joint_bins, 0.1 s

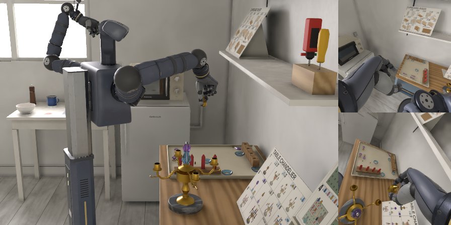R joints 54 122 -36 122 132 -64 -27, 329 -402 453, 1 -2 -100, 82 57 0, 11, tips 15 29 124, 15 66 125, 7 45 63, -10 43 56, -22 42 51. L joints 82 126 -8 101 148 -106 49, 121 381 686, 17 -62 -77, -97 -26 -1, 27, tips 15 -18 124, 15 -76 125, 6 -44 74, -10 -40 66, -21 -39 59. Torso joints 744. Base. Camera -525 -1723 829, 45 86 -26, 89 -46 1

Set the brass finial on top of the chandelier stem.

128 128 128 128 128 128 128 0 128 128 128 128 128 128 128 128 128 128 128 128 128 128 128 128 128 128 128 128 128 128 72 128 128 128 128 128 128 128 128 128 128 128 128 128 128 128 128 128 128 117
